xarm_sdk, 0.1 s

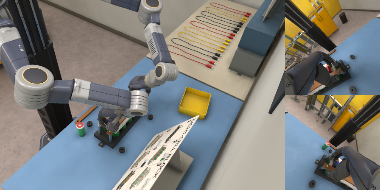R 459 -119 123, 0 0 -100, -100 3 0, 31, tips 15 24 124, 24 70 125, 6 70 126, -10 40 66, -21 39 59. L 460 93 123, 0 0 -100, 100 -1 0, 31, tips 15 -24 124, 23 -69 125, 6 -69 125, -10 -40 66, -21 -39 59. Base. Camera 829 -519 889, -34 59 -73, 83 55 5
right.set_servo_cartesian([458.6, -118.9, 122.9, 179.7, -0.1, -91.5])
right.set_gripper_position(272)
right.move_thumb(14.8, 24.0, 124.1)
right.move_index(23.7, 69.8, 125.1)
right.move_middle(6.3, 69.7, 125.6)
right.move_ring(-9.8, 40.1, 65.7)
right.move_little(-21.5, 39.2, 59.5)
left.set_servo_cartesian([459.6, 92.8, 123.2, -179.9, 0.2, 89.5])
left.set_gripper_position(271)
left.move_thumb(14.9, -23.8, 124.3)
left.move_index(23.4, -69.3, 125.4)
left.move_middle(6.0, -69.5, 125.0)
left.move_ring(-9.6, -40.3, 65.8)
left.move_little(-21.3, -39.4, 59.2)
base.move(0.0, 0.0, 0.0)

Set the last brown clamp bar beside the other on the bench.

right.set_servo_cartesian([458.8, -119.5, 121.4, 180.1, -0.2, -91.5])
right.set_gripper_position(280)
right.move_thumb(14.8, 23.6, 124.3)
right.move_index(23.7, 69.9, 125.1)
right.move_middle(6.2, 70.2, 125.5)
right.move_ring(-9.8, 40.1, 65.8)
right.move_little(-21.3, 39.2, 59.5)
left.set_servo_cartesian([460.7, 92.9, 121.5, -180.3, 0.1, 89.4])
left.set_gripper_position(273)
left.move_thumb(15.1, -23.6, 124.4)
left.move_index(23.4, -69.5, 125.4)
left.move_middle(6.0, -69.6, 125.1)
left.move_ring(-9.7, -40.3, 65.6)
left.move_little(-21.4, -39.2, 59.3)
base.move(-0.1, 0.0, 0.0)
